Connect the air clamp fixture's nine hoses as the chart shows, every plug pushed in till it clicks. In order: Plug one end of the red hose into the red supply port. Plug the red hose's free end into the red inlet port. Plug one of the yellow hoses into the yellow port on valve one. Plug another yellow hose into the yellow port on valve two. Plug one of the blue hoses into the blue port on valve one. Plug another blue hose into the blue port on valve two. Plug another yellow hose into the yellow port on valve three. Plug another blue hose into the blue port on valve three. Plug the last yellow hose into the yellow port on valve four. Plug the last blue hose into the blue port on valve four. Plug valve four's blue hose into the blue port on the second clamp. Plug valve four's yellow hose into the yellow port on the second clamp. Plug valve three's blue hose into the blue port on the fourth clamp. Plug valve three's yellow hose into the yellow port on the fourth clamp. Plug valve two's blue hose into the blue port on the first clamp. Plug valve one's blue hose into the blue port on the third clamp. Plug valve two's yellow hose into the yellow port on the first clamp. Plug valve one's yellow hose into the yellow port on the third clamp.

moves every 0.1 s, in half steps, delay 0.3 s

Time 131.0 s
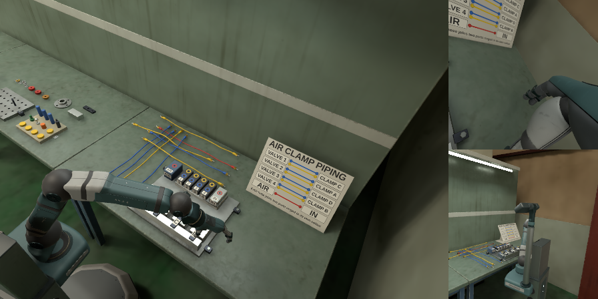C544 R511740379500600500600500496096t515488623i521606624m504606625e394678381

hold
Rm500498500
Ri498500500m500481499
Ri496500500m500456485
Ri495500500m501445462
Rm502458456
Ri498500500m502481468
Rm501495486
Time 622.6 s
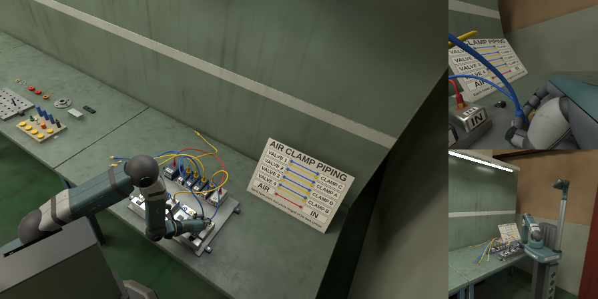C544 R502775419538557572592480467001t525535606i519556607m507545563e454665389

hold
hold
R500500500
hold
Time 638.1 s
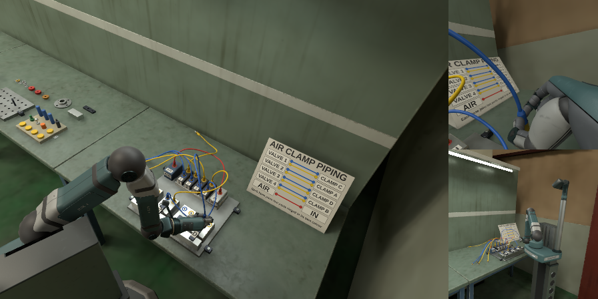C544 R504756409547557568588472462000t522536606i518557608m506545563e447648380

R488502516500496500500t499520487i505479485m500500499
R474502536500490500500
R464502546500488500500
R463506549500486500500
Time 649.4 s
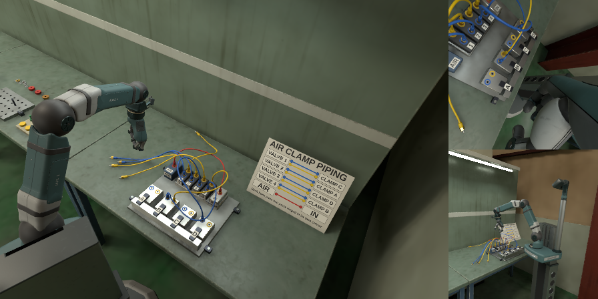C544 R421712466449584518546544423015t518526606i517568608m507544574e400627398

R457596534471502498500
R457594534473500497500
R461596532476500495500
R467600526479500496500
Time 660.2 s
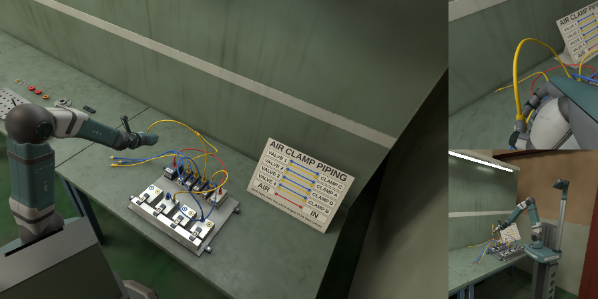C544 R433718484470560574595525518002t518534607i518557608m507545563e394619380

R513480499513498483500
R509488499507500489500
R504494500504500495500
hold
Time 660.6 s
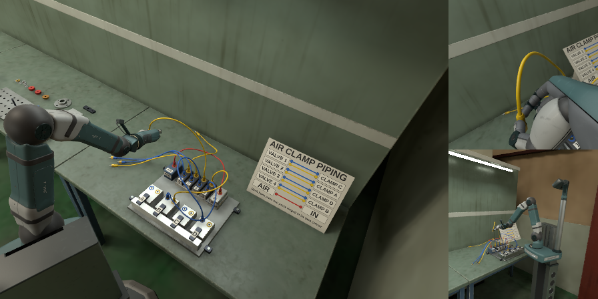C544 R438709484479552583597501525002t518534607i518557608m507545563e395619380

hold
hold
hold
hold
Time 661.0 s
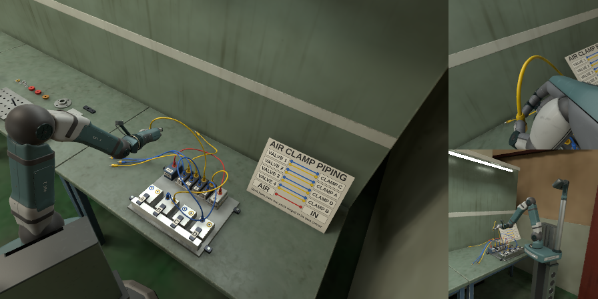C544 R439708484481550584597495525002t518534607i518557608m507545563e395619380

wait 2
B497500500
B485500500
B470500500
R505496493 B457500500
B451500500
B454500500
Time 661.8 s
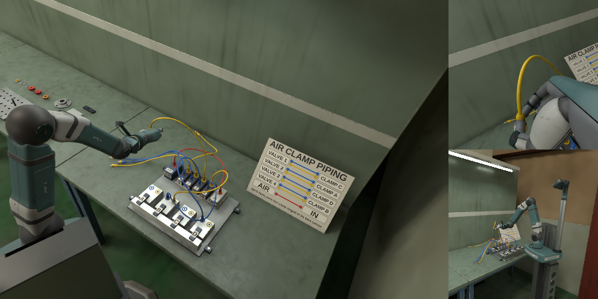C544 R440708483481550584597495525002t518534607i518557608m507545563e397619378

B464500500
Rt502523484i504481487 B478500500
hold
hold
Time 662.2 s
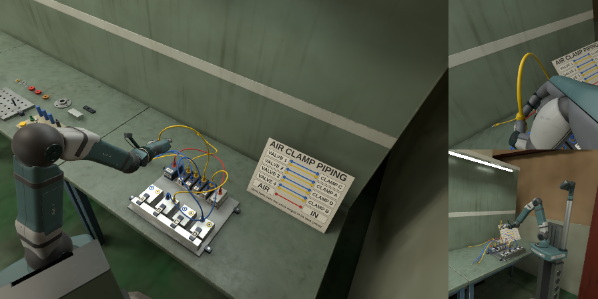C544 R452707466481550585597495525002t518534607i518557608m507545563e408619362

hold
hold
hold
hold
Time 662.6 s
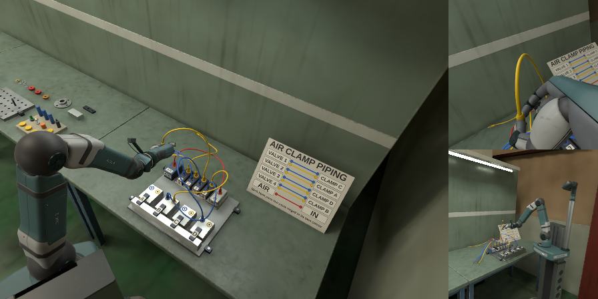C544 R455707461481550585597495525002t518534607i519557608m507545563e411619358

hold
hold
hold
R514500485500504500500
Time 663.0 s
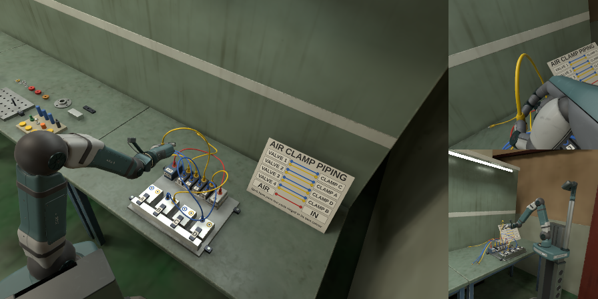C544 R455708462481550584597495525002t518534607i519557609m507545563e411619358

R533502465500510500500
R549502449500514500500
R561504437500518500500
R569506431500522500500
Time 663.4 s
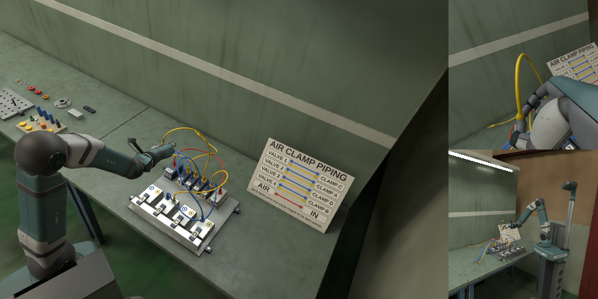C544 R456708461481550585597495524002t518534607i519557609m507545563e411619357

R573506426500522500500
R574504425500524500500
R574506425499524498500
R574512425497524499500
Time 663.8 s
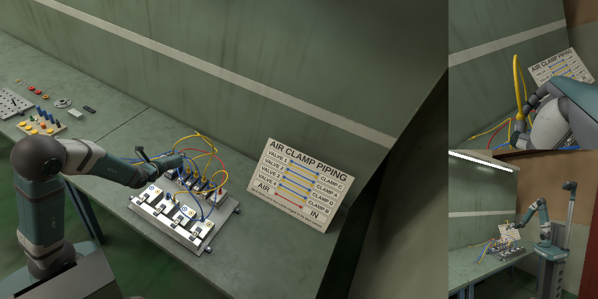C544 R469708448493550586599495511002t518534607i519557609m507545563e412618353

R575520427496522500500
R574534432493520500500
R571548439490518499500
R565564449487514501500i504479485
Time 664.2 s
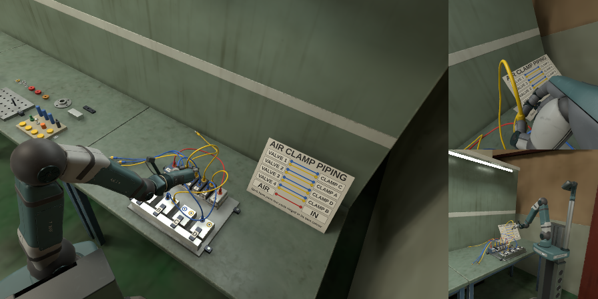C544 R485710432508550586600495494002t517534607i519557609m507545563e414618350

R557578458483510503500
R548586468480506502500
R542590473480502502500
R535588480483502503500
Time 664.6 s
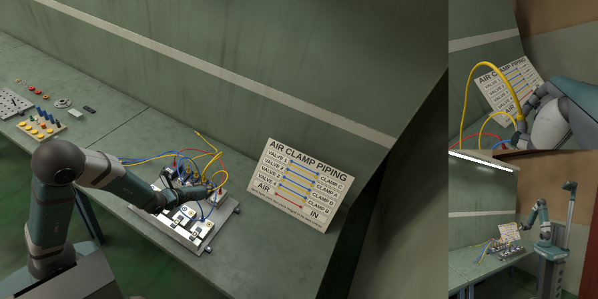C544 R498718421517555582598494483001t516535607i519557609m507545563e424620353

R528584484486500504500
R520582486490500503500
R515578489494500501500
R512574493496500500500t506522485
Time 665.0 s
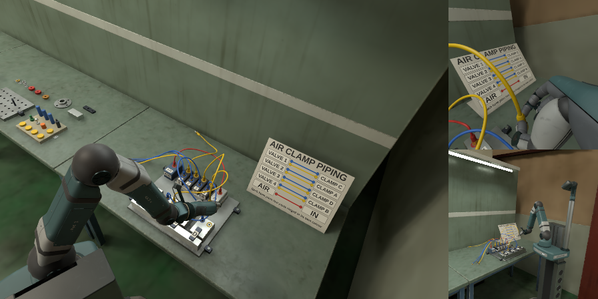C544 R508740414518567572598494481001t516535607i519557609m507545563e439629360

R506570494
R502556496498500501500
R501542497
R501524497
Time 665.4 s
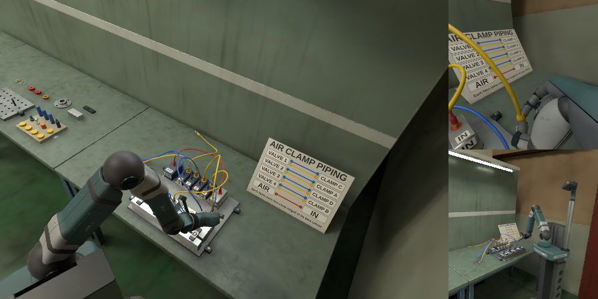C544 R512758413517571568598495481001t516535607i519557609m507545563e452640366

hold
hold
hold
hold
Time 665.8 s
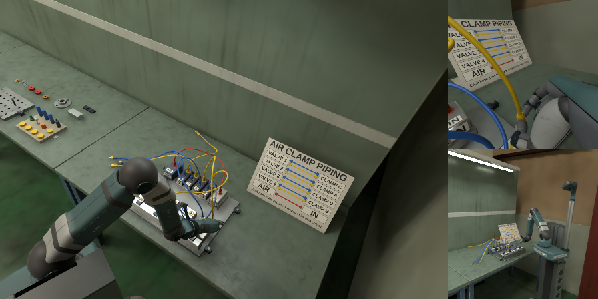C544 R512767412517572567598495481001t517535607i519557609m507545563e457647369

hold
R495504503506502499500
R491510505513504495500
R488514507517504493500
R489514509517502493500
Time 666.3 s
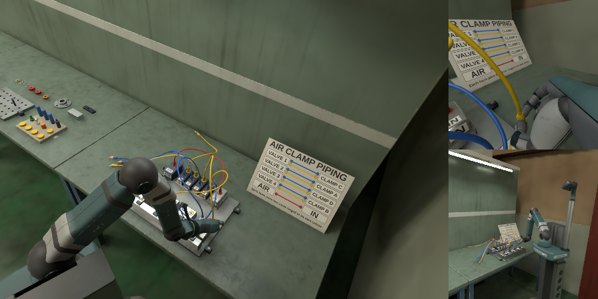C544 R512767412517572567598495481001t517535607i519557609m507545563e457647369

R490512506511502496500
R493512504507500496500
R497510502503500498500
R500510500
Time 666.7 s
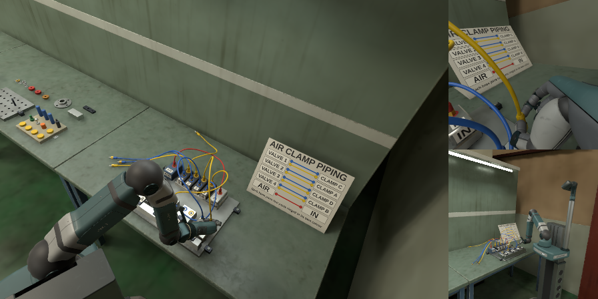C544 R510769414521563574597493478001t517534607i519557609m507545563e461653372

R502508499497500502500
R500508500492498502500t503523485i505478483
R501506502489496502500
R500504500489496502500
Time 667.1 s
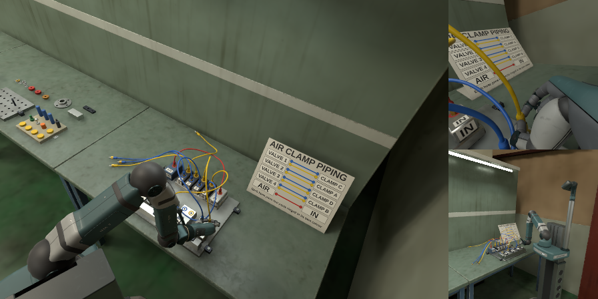C544 R509771414523561576597492478002t518534607i519557609m507545563e462657374

hold
hold
hold
hold
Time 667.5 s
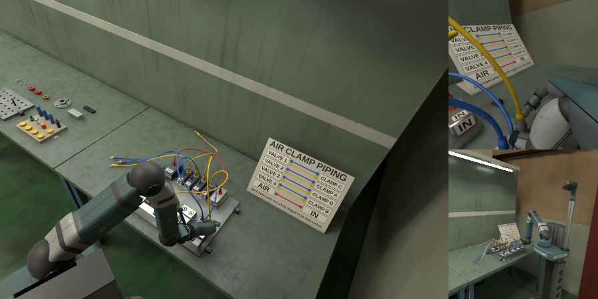C544 R509772414520565573598492480002t519534607i518557609m507545563e461655374

hold
R499508498503502498500
R498514497508502493500i505479485
R498518497506500490500
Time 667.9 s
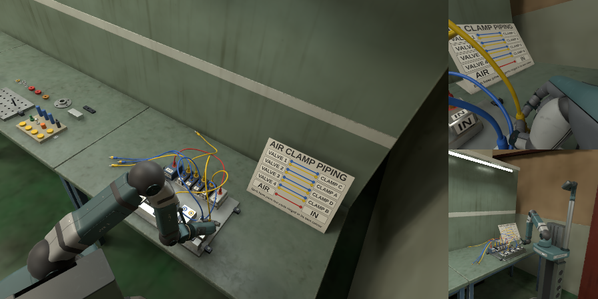C544 R509772414520566572598492481002t519534607i518557609m507545563e461655373

R501516497500498488500
R500518500497496488500
R500522500497496490500
R501524502498498492500
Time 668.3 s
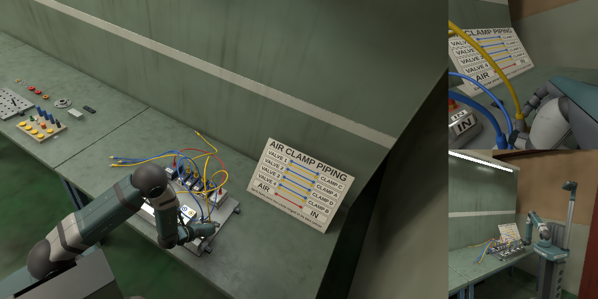C544 R509773414523562575597488480002t520534607i518557608m507545563e463659375

R500524500
R500516500499500498500
hold
hold
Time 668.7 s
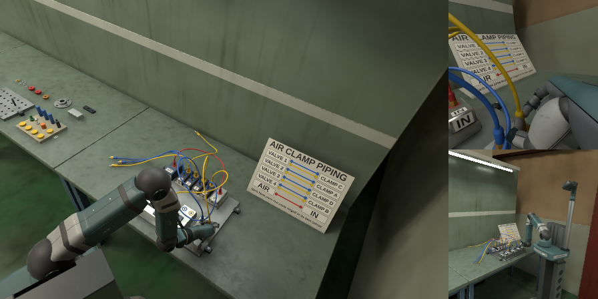C544 R509775414527561574596479483001t523534607i518557608m507545563e465664376

R500514500498500501500
Rt498522486
R500510500t498516491i503485490m500500502
R500504500t497505497i501498496m499499506
Rt496495501i499508499m500497508
Rt495492502i498510500m500499508
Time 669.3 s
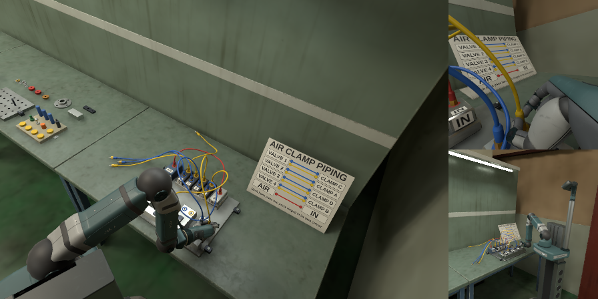C544 R510776414527561575596478483001t523535607i518557608m507545563e466664376

R502502499t495490502i498510501m500500506
Rt494491501i499505500
Rt494494499i500501500
Rt493497498i500499500
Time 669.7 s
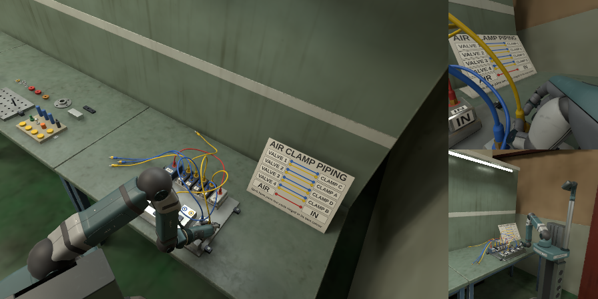C544 R510776414527561574596479483005t521532607i518563607m507542571e465664376

hold
Rt493499498
R494504501t493500499
Rt492500499
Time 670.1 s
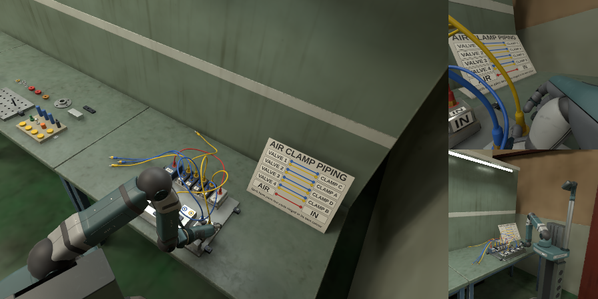C544 R510775414527562574596479483015t520525607i517567608m506543574e465663376

Rt492500500
Rt492500500
R490504503t492501500
R486488492501500497500
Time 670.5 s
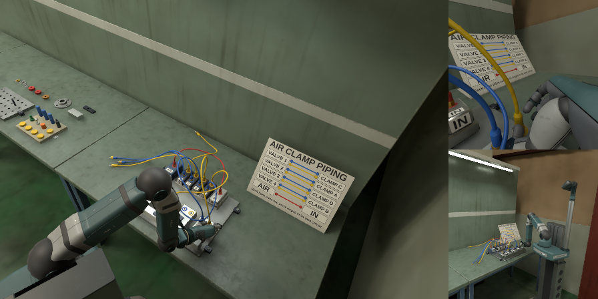C544 R511775413527562574596479482014t519526605i517567608m506543574e465663375

R482468480
R482438480501500497500t494499499
R488412491501500497500t497499500
R493398495t504500501
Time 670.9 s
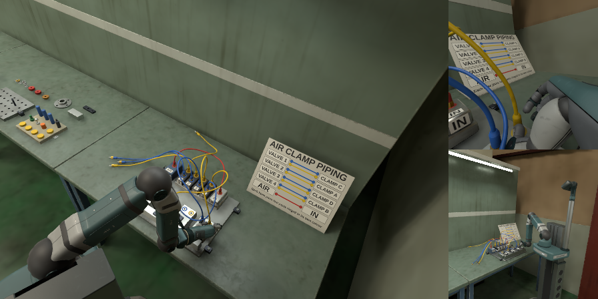C544 R510774412527562574596480481012t516528606i517567608m506543574e465661374

R494394497499500498500t506500501
R491392501496496498500
R487392505495494499500
R484392509492494498500
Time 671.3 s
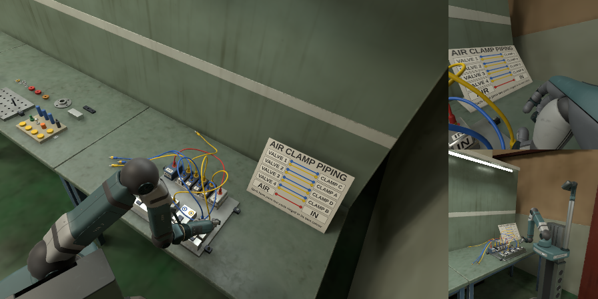C544 R508757409529562573596478481013t512527605i517567608m506543574e456645368

R484392512492492498500
R482392513489492497500
R478394515488490495500
R468400521483484494500
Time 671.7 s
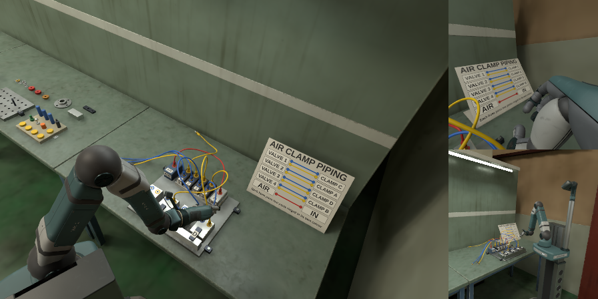C544 R506736409528564572596477484013t517527606i517567608m506543574e436626357

R459410526479480491500
R454430529476478491500
R451452531475476489500
R452470532475474489500
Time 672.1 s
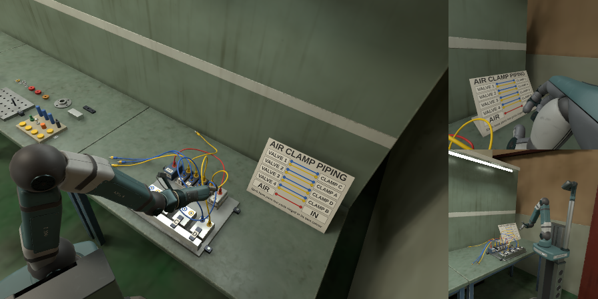C544 R500710412524570567596472495013t517527606i517567608m506543574e413617344

R452484532475474489500
R449492532477474488500
R449496532477472488500
R451498531479472487500
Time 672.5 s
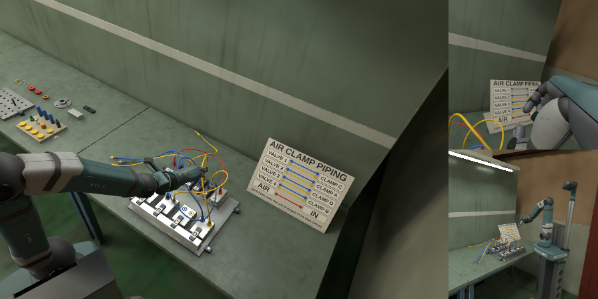C544 R490699417519580557592465518013t517527606i517567608m506543574e400615336

R451500531479472487500
R451500531479472487500
R451498531481472488500
R450498529481472488500
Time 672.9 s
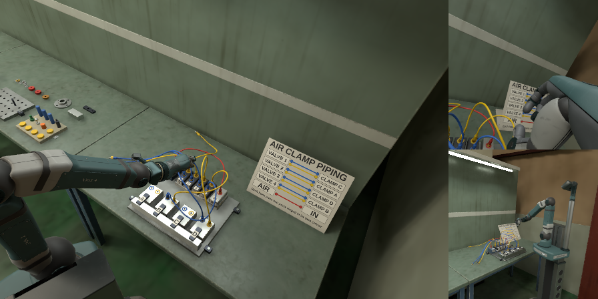C544 R480698423517587546582462543013t517527606i517567608m506543574e397615333

R450500529480472486500
R450500529482472485500
R450500529483472487500
R451498528485472486500
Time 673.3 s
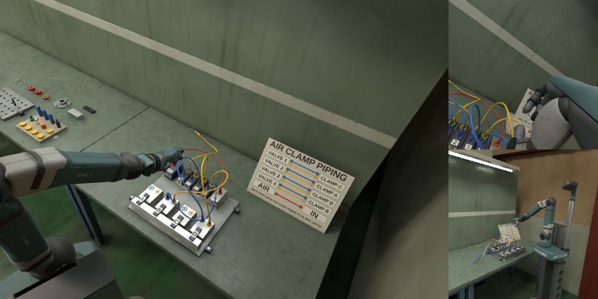C544 R469698429518592535567463565013t517527606i517567608m506543574e396615331

R451498528484470484500
R450500529484470484500
R450500526485470486500
R450500526487470485500
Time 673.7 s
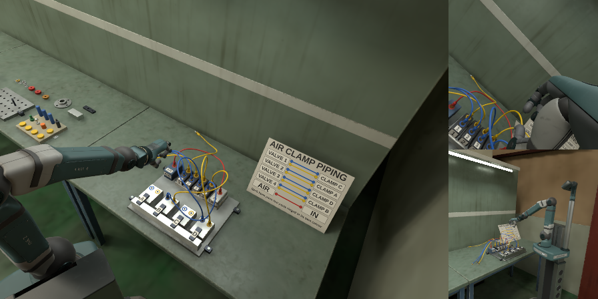C544 R460698434522594527547466582013t517527606i517567608m506543574e396615330

R450500526487470485500
R450502526487470485500
R450502526488470484500
R449500524488470484500
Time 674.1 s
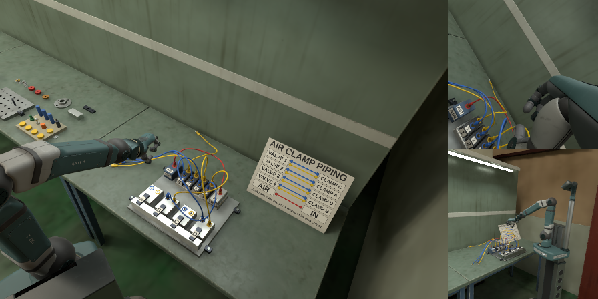C544 R450698439529593521522472593013t517527606i517567608m506543574e397615330

R449500524488470484500
R449504524487468482500
R449510524490468483500
R451518523490470483500
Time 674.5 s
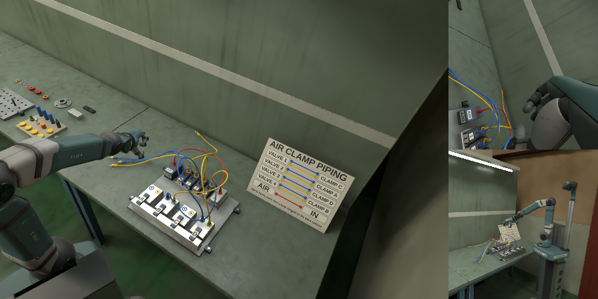C544 R440698444536591519497480598013t517527606i517567608m506543574e398615332

R450524522490470483500t500495501i499505500
R448536523490470483500t499486505i498516506
R449548524492468482500t497482512i498516512
R451564523492468482500t498486512
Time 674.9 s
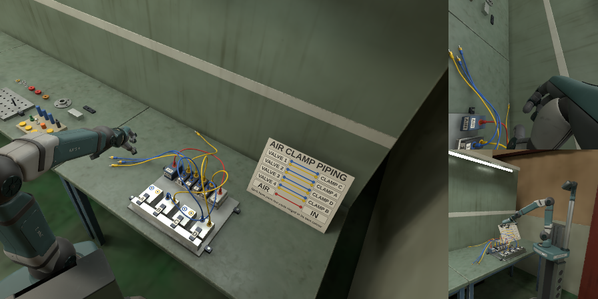C544 R430700449544587521472491596013t517527606i517567608m506543574e400615335

R450578522493470483500i500507507
R455584519494474485500
R462582515495478487500t500498501
R471568510497482490500t501498501
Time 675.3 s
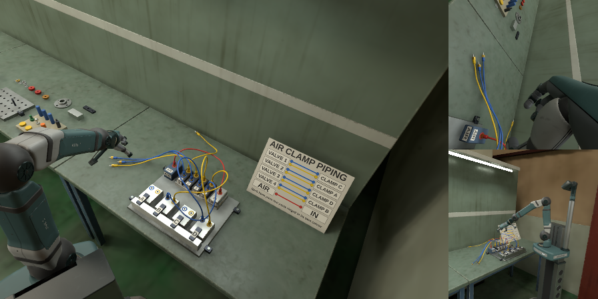C544 R421710455551582526450503586038t515510617i515584619m506543574e401616345

R478548506499488494500
R486524504501494497500
R494508501
hold
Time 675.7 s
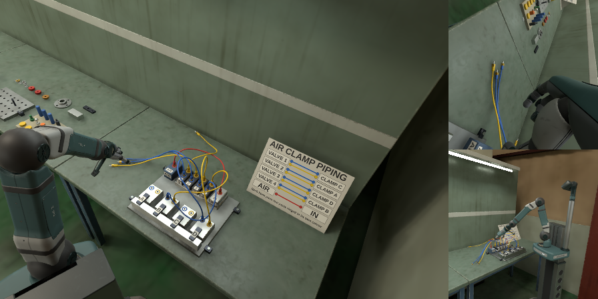C544 R413727458554578532437513576043t515507620i515587621m506543574e401618359

hold
hold
B506500500
B517500500
B530500500
